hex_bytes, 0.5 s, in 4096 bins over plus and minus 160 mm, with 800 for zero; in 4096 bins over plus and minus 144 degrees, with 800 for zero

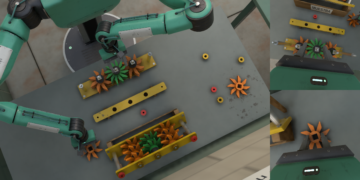R -209 1340 -73, 18 86 -47, -94 1 -34, 40. L -60 1177 308, 23 86 -46, -90 0 -44, 57. Base. Camera 1367, 1 99 17, 100 -1 0

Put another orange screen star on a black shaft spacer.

9D07FD4E4800800800B94A6E33C9D88427FA7917A7800800800
